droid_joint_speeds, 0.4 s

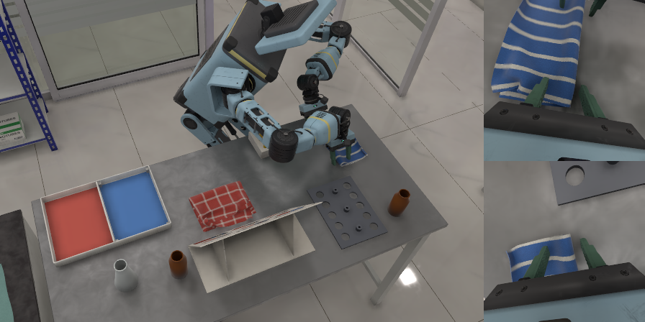R joints 130 46 -103 110 73 -86 114, 548 -260 867, 28 -22 -94, -75 -66 -7, 60. L joints 125 6 -100 117 53 -68 70, 420 -119 868, 43 -41 -81, -75 -66 -7, 59. Torso joints 345. Base. Camera 450 -1539 2361, -15 60 -79, 95 29 4

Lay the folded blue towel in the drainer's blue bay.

[-0.03, -0.09, 0.02, -0.12, 0.00, 0.02, -0.02, 0.73, -0.01, 0.07, -0.01, -0.02, 0.00, 0.04, -0.07, 0.73, 0.000, -0.001, 0.000, -0.002]
